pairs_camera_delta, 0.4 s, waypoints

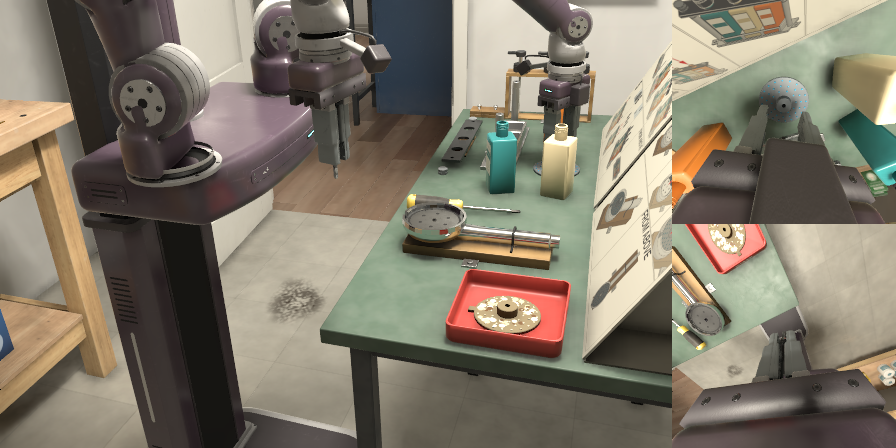R -3 -93 903, 8 89 45, -60 40 -69, 10. L 445 -169 1386, 7 89 45, -80 31 -51, 45. Base. Camera 577, -7 -89 -45

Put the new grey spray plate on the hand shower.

R: position x=+0 y=+0 z=+0 grip=-10 | L: position x=+1 y=+33 z=+18 | base forward=+0 left=+0 turn_left=+0.0
